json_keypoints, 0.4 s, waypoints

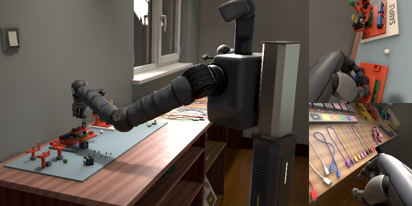R 572 -498 211, -4 -8 -100, 81 -59 1, 13, tips 15 27 124, 15 66 126, 7 44 74, -10 40 66, -22 39 60. L 689 337 76, 0 0 -100, -86 51 0, 11, tips 15 -28 124, 15 -64 126, 7 -43 66, -10 -40 59, -22 -40 53. Base. Camera -814 1218 551, 73 -65 -21, -66 -75 2
{"right": {"points": [577.3, -488.5, 330.3, 559.1, -488.5, 210.6, 585.4, -507.6, 211.0], "thumb": [14.8, 27.4, 124.5], "index": [15.1, 66.2, 125.8], "middle": [6.6, 43.6, 73.9], "ring": [-10.1, 40.3, 65.8], "little": [-21.5, 38.7, 59.8]}, "left": {"points": [688.3, 336.2, 196.3, 675.4, 344.6, 76.3, 701.7, 328.8, 76.3], "thumb": [15.4, -28.0, 124.3], "index": [15.2, -63.9, 125.6], "middle": [6.8, -43.4, 66.5], "ring": [-9.6, -39.9, 59.1], "little": [-21.5, -40.0, 53.3]}, "base": [0.0, 0.0, 0.000]}

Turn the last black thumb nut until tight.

{"right": {"points": [577.0, -488.7, 330.3, 559.0, -488.8, 210.6, 584.9, -507.5, 211.0], "thumb": [14.7, 27.2, 124.4], "index": [15.1, 66.4, 125.8], "middle": [6.5, 43.5, 73.8], "ring": [-10.2, 40.3, 65.8], "little": [-21.3, 38.6, 59.8]}, "left": {"points": [686.7, 336.0, 207.8, 668.0, 336.1, 87.8, 705.1, 337.2, 87.8], "thumb": [15.4, -24.0, 124.3], "index": [15.3, -69.4, 125.4], "middle": [6.8, -43.5, 72.0], "ring": [-9.4, -40.8, 63.3], "little": [-20.6, -38.9, 57.4]}}
